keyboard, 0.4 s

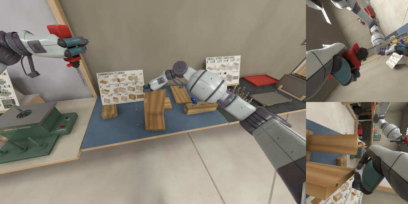R -39 397 607, -57 60 56, -71 -2 -70, 5, tips 24 40 133, 26 77 135, 9 54 92. L -260 91 456, 56 2 83, -82 11 56, 0, tips 13 -57 141, 27 -38 131, 8 -44 97. Base. Head -11 41. Camera 1442, 0 66 76, 100 0 0

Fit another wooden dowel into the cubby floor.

R> r9 s1 k7 l7 x1
